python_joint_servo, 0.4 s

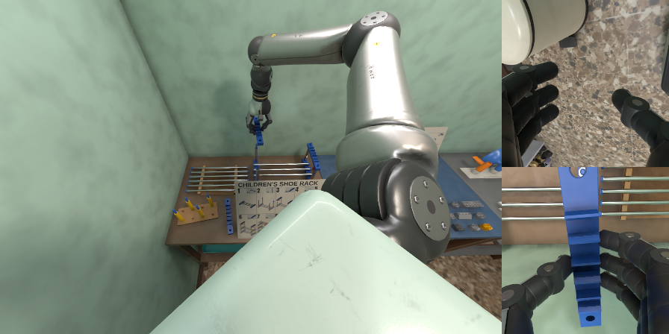R joints 122 57 -135 84 -73 18 60, 544 -479 1128, 1 1 -100, 59 81 1, 20, tips 0 -19 144, 23 19 146, 0 19 147, -23 19 146. L joints -7 12 -123 26 -12 -21 -108, -192 316 524, -32 26 -91, 50 -77 -39, 50, tips 0 34 145, 23 -33 147, 0 -33 147, -23 -33 147. Torso joints 895. Base. Head -41 52. Camera 110 -52 1615, 46 -41 -79, -66 -75 0
right.servo_j([2.124, 0.992, -2.359, 1.472, -1.272, 0.322, 1.046])
right.gripper.move(0.020)
right.move_thumb(0.000, -0.019, 0.144)
right.move_index(0.023, 0.019, 0.146)
right.move_middle(0.000, 0.019, 0.147)
right.move_ring(-0.023, 0.019, 0.146)
left.servo_j([-0.126, 0.212, -2.151, 0.455, -0.215, -0.374, -1.878])
left.gripper.move(0.050)
left.move_thumb(0.000, 0.034, 0.145)
left.move_index(0.023, -0.033, 0.147)
left.move_middle(0.000, -0.033, 0.147)
left.move_ring(-0.023, -0.033, 0.147)
torso.move(0.895)
base.move(0.000, 0.000, 0.000)
head.move(-0.722, 0.901)

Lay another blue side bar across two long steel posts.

right.servo_j([1.812, 1.022, -2.197, 1.426, -1.148, 0.176, 1.091])
right.gripper.move(0.006)
right.move_thumb(0.000, 0.003, 0.134)
right.move_index(0.023, 0.007, 0.142)
right.move_middle(0.000, 0.004, 0.141)
right.move_ring(-0.023, 0.006, 0.142)
left.servo_j([-0.127, 0.211, -2.151, 0.453, -0.214, -0.373, -1.879])
left.move_thumb(0.000, 0.035, 0.145)
head.move(-0.721, 0.900)
